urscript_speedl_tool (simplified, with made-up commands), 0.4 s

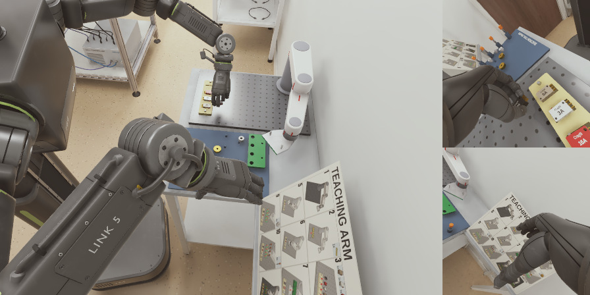R 21 452 220, 0 100 0, 98 0 17, 81, tips 13 -10 103, 18 89 104, 3 90 105, -11 90 102, -24 88 86. L 2 748 726, 1 100 0, 13 0 99, 13, tips 12 -25 104, 20 -52 105, 5 -49 105, -9 -36 47, -18 -35 43. Base. Camera 807, 2 82 57, 100 -2 0

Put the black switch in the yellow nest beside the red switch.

right: speedl(in_tool([0.001, 0.000, -0.001, 0.00, 0.00, 0.00]), a=5)
right: rq_move(0)
right: set_thumb([0.000, 0.000, 0.000])
right: set_index([0.000, 0.000, 0.000])
right: set_middle([0.000, 0.000, 0.000])
right: set_ring([0.000, 0.000, 0.000])
right: set_little([0.000, 0.000, 0.000])
left: speedl(in_tool([0.099, 0.175, 0.010, 0.00, 0.01, 0.66]), a=5)
left: rq_move(255)
left: set_thumb([0.000, 0.000, 0.000])
left: set_index([0.000, 0.000, 0.000])
left: set_middle([0.000, 0.000, 0.000])
left: set_ring([0.000, 0.000, 0.000])
left: set_little([0.000, 0.000, 0.000])
set_base([0.000, 0.000, 0.000])
